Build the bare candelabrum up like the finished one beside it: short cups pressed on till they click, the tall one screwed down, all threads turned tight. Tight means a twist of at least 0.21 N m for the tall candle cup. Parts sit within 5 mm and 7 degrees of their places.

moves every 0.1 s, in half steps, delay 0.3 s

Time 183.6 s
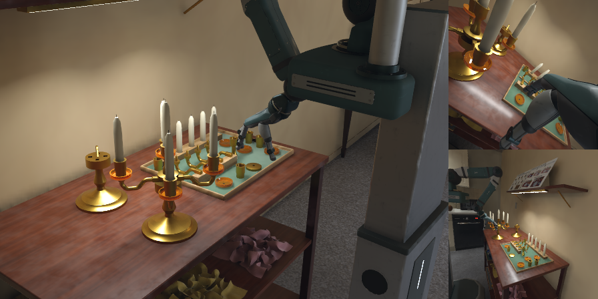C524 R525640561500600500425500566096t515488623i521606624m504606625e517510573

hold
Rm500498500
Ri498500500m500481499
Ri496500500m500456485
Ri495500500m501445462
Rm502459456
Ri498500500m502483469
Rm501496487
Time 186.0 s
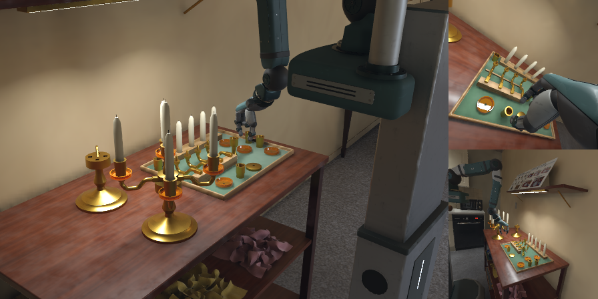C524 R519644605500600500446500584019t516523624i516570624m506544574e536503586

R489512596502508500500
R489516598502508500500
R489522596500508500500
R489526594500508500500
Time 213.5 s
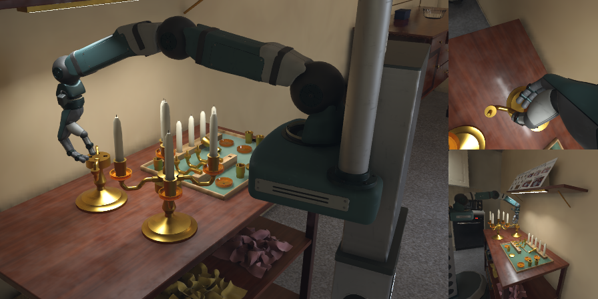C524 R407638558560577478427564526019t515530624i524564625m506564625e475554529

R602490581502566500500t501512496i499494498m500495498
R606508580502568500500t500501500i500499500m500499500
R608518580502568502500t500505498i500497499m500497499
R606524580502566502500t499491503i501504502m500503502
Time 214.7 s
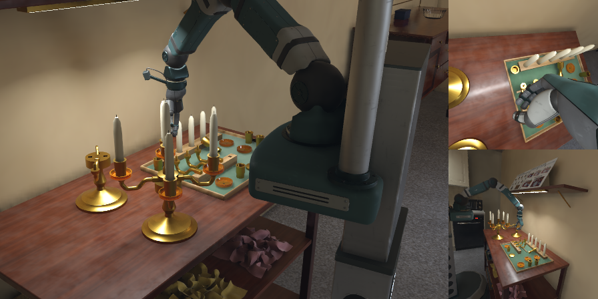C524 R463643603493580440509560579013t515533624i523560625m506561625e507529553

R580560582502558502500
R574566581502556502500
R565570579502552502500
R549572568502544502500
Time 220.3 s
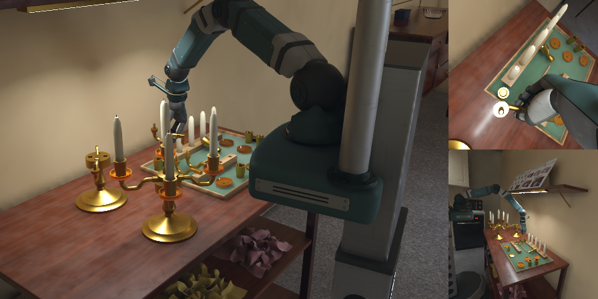C524 R449653614460581457547559566004t514537624i523556625m506556625e502542557

R388478433502474502500
R388480433502476502500
R390482433500476502500
R391484428500478502500
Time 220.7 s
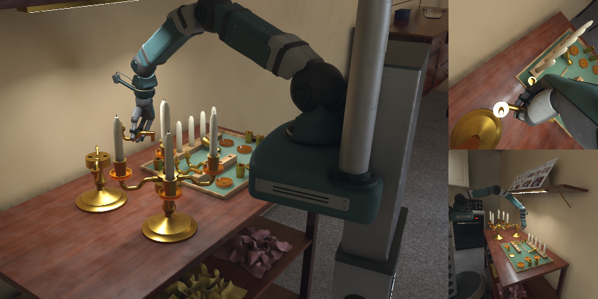C524 R426647600469581450534559574004t514537624i523556625m506556625e491546549

R397490423500482502500
R413496422500488502500
R432504428
R458512445500502502500
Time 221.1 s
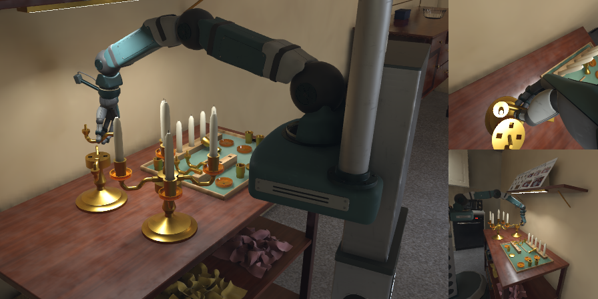C524 R403643586477581446520558579004t514537624i523556625m506556625e481558541

R478520464
R491514484500502502500
R497504496
hold
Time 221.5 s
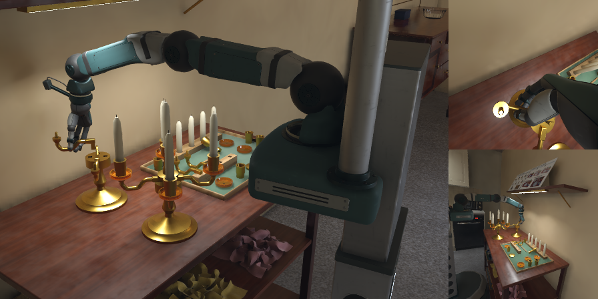C524 R390645572478581445518558579004t514537624i523556625m506556625e476565535

hold
Rt504519493
hold
R502502498
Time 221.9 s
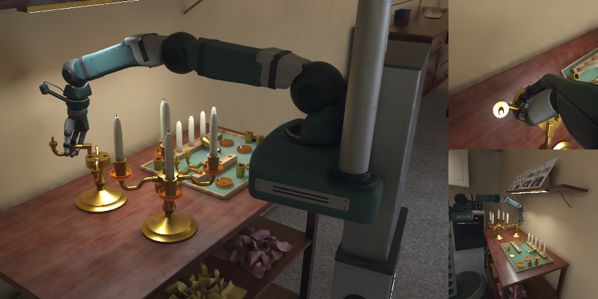C524 R389646571477581446518558579004t514537624i523556625m506556625e476565535

R501504496500500498500
R502506498
R500506500
R500506500
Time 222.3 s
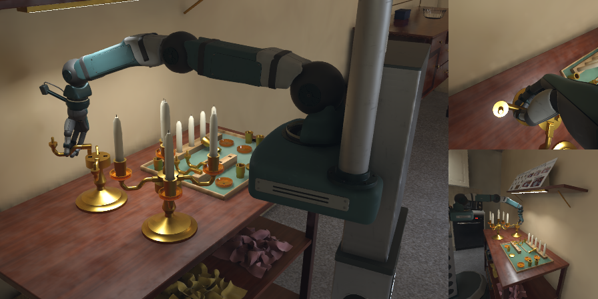C524 R389647570477581446518558579004t515537624i523556625m506556625e476565535

R502504500
R502504500
R500504500
R500506500
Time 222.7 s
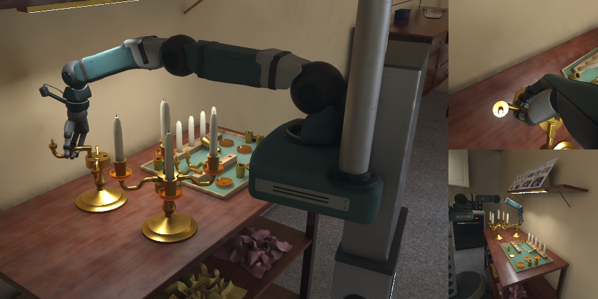C524 R389648570477581445518559579004t515537624i523556625m506556625e475567535

R500504500
hold
hold
hold
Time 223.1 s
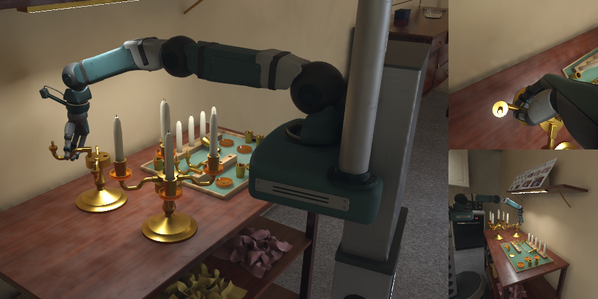C524 R389650570477581445518559579004t515537624i523556625m506555625e475568535

hold
R500504500
R500508500
R500508500
R500506502500502500500
R500506500
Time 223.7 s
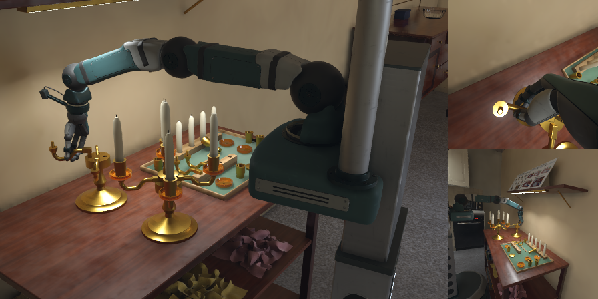C524 R389650570477581445518559579004t515537624i523556625m506555625e475569535

R500508500
R500506500
R500506500t503514495i499491497m499493497
R500504500t501505499i500497499m500498499
